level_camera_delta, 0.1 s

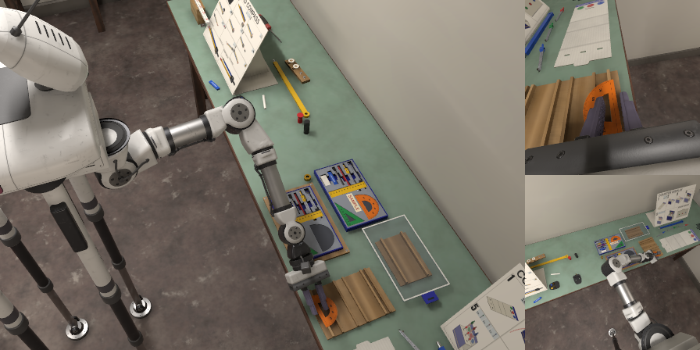R 139 1376 628, 34 58 -74, -91 -1 -42, 24. Base. Camera 2186, -1 78 63, 100 1 0

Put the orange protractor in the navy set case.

R500500500500500500484 B500500500
